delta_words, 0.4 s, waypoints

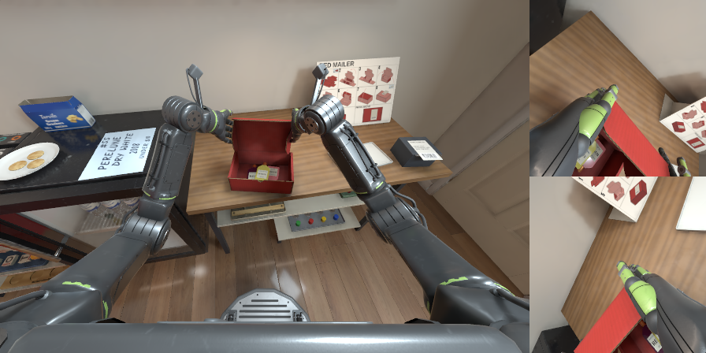R 27 326 505, -82 33 47, 57 61 56, 30, tips 56 103 75, 26 144 97, 4 154 101, -18 149 92, -40 123 85. L -50 330 492, 89 33 31, 45 -61 -65, 30, tips 55 -104 74, 27 -144 97, 4 -153 102, -17 -145 98, -40 -123 85. Base. Head 0 50. Camera 1377, 0 77 64, 100 0 0

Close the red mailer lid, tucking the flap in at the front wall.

R left 3 down 10 near 35 tipaway 12 ccw 2 tipright 1 close 1t500500500i500499501m500500500r501494507l501498502 L right 1 down 16 near 34 tipaway 12 tipright 1 close 1t500500500i500500500m500500500r500505505l501500501 B500500500
